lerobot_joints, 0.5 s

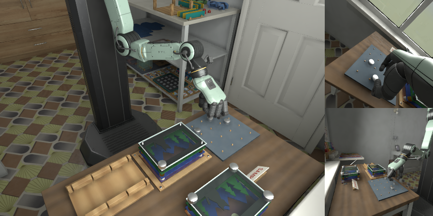R joints -17 9 97 -10 -70 15, 619 151 758, 0 0 -100, 100 3 0, 18, tips 22 30 128, 23 82 131, 8 53 89, -13 48 80. Torso joints 615. Base. Camera 1057 -388 1304, -65 45 -61, 57 82 1
{"j1.pos": -17.0, "j2.pos": 8.6, "j3.pos": 97.0, "j4.pos": -9.7, "j5.pos": -70.1, "j6.pos": 15.3, "grip.pos": 16, "thumb_x.pos": 21.6, "thumb_y.pos": 30.3, "thumb_z.pos": 128.3, "index_x.pos": 22.7, "index_y.pos": 82.0, "index_z.pos": 130.7, "middle_x.pos": 8.1, "middle_y.pos": 52.7, "middle_z.pos": 89.1, "ring_x.pos": -13.3, "ring_y.pos": 48.4, "ring_z.pos": 79.8, "t1.pos": 614.5, "forward.pos": 0.0, "left.pos": 0.0, "turn_left.pos": 0.0}

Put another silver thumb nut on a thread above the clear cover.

{"j1.pos": -17.0, "j2.pos": 8.3, "j3.pos": 95.8, "j4.pos": -9.8, "j5.pos": -68.6, "j6.pos": 15.8, "grip.pos": 16, "thumb_x.pos": 21.7, "thumb_y.pos": 30.2, "thumb_z.pos": 128.3, "index_x.pos": 22.2, "index_y.pos": 82.5, "index_z.pos": 130.1, "middle_x.pos": 8.1, "middle_y.pos": 52.8, "middle_z.pos": 89.2, "ring_x.pos": -13.4, "ring_y.pos": 48.1, "ring_z.pos": 79.0, "t1.pos": 614.5, "forward.pos": 0.0, "left.pos": 0.0, "turn_left.pos": 0.0}
